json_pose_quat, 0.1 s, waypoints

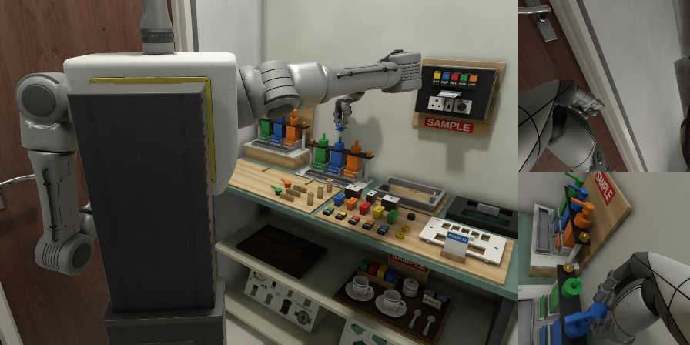R 681 -580 234, 0 0 -100, 99 17 0, 20, tips 15 31 134, 26 68 136, 6 67 135, -11 47 60. L 204 317 441, -28 33 90, 0 -94 35, 104, tips 9 10 133, 25 -112 135, 6 -113 135, -11 -113 131. Base. Camera -701 -161 612, 92 -5 -39, -6 -100 0
{"right": {"position": [0.681, -0.580, 0.234], "rotation": [0.000, -0.646, -0.764, 0.001], "gripper": 0.020, "thumb": [0.015, 0.031, 0.134], "index": [0.026, 0.068, 0.136], "middle": [0.006, 0.067, 0.135], "ring": [-0.011, 0.047, 0.060]}, "left": {"position": [0.204, 0.317, 0.441], "rotation": [0.027, 0.141, -0.175, -0.974], "gripper": 0.104, "thumb": [0.009, 0.010, 0.133], "index": [0.025, -0.112, 0.135], "middle": [0.006, -0.113, 0.135], "ring": [-0.011, -0.113, 0.131]}, "base": [0.000, 0.000, 0.000]}

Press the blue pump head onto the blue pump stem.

{"right": {"position": [0.683, -0.582, 0.212], "rotation": [0.004, -0.665, -0.747, -0.015], "gripper": 0.006, "thumb": [0.015, 0.041, 0.132], "index": [0.025, 0.060, 0.134], "middle": [0.006, 0.065, 0.134]}, "left": {"position": [0.204, 0.318, 0.441]}, "base": [0.000, 0.000, 0.001]}
